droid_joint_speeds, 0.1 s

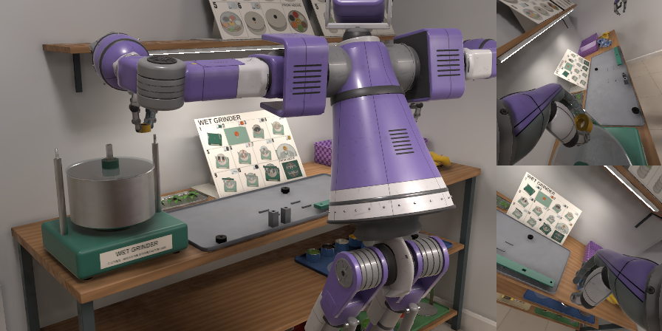R joints 98 106 -82 121 86 -50 9, 378 -423 292, 0 0 -100, 99 15 0, 16, tips 15 31 124, 23 62 126, 7 62 125, -10 40 66. L joints 112 109 -83 103 120 -75 -50, 318 470 346, 0 -1 -100, -73 69 -1, 30, tips 16 -22 124, 24 -68 125, 6 -67 125, -10 -43 56. Torso joints 481. Base. Camera -1098 742 610, 90 -36 -26, -37 -93 0

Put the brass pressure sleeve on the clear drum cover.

[0.00, 0.00, 0.00, 0.00, 0.00, 0.00, -0.01, 0.83, 0.000, 0.000, 0.000, 0.000, 0.000, 0.000, 0.000, 0.000, 0.000, 0.000, 0.000, 0.000, -0.06, -0.35, 0.11, -1.04, 0.05, -0.39, -0.58, 0.84, 0.000, 0.000, 0.000, 0.000, 0.000, 0.000, 0.000, 0.000, 0.000, 0.000, 0.000, 0.000, 0.000, 0.000, 0.000, 0.00]
